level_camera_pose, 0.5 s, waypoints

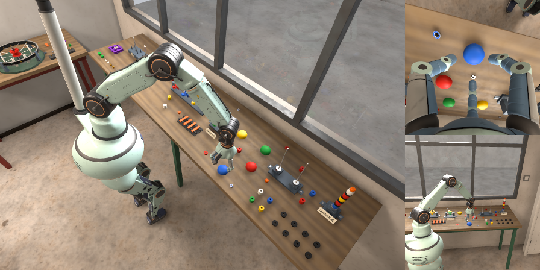R 112 953 628, 1 100 0, -39 0 92, 68, tips 0 -42 147, 36 21 147, -36 21 147. Base. Camera 1021, 0 76 64, 100 0 0
R528738407501600500461500592068t500500500i500500500m500500500 B500500500

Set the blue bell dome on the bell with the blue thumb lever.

R527752407501600499461501592067
